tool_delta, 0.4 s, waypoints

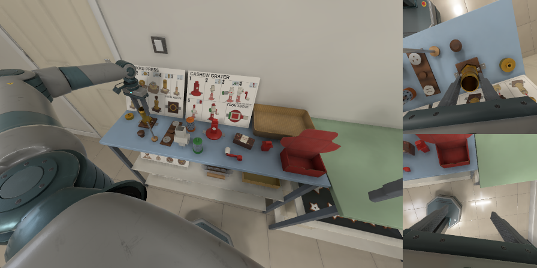R 498 358 64, 0 100 0, 88 0 -48, 128. L -353 544 631, 0 100 0, -92 0 39, 51. Base. Head 29 50. Camera 640, 0 77 64, 100 0 0

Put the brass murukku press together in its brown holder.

R500500500500500500500 L500500499501500500510 B500500500
